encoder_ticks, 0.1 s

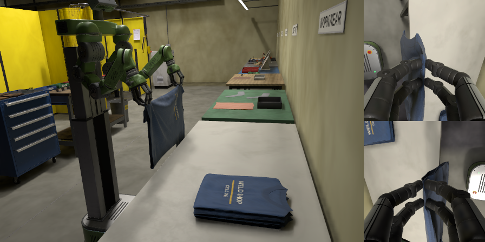R joints 23 -42 88 88 128 149 -77, 432 -306 1156, 37 0 -93, -93 2 -37, 0, tips 18 -8 147, 18 7 146, -18 8 147, -18 -7 148. L joints 20 -40 87 87 127 149 -77, 442 292 1155, 37 0 -93, 93 -2 37, 0, tips 18 6 146, 18 -10 146, -18 -10 146, -18 6 147. Torso joints 834. Base. Camera 994 -1581 1448, -27 92 -28, 96 27 -5
2305,1570,3048,3048,3504,3740,1169,0,18,-8,147,18,7,146,-18,8,147,-18,-7,148,2271,1594,3032,3043,3494,3744,1169,0,18,6,146,18,-10,146,-18,-10,146,-18,6,147,834,0,0,2048

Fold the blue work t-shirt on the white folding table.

2306,1567,3060,3043,3499,3747,1163,0,19,17,132,18,-27,124,-18,-27,123,-18,30,123,2272,1592,3045,3037,3486,3754,1161,0,18,-17,132,18,25,124,-18,24,124,-18,-29,122,813,0,0,2048
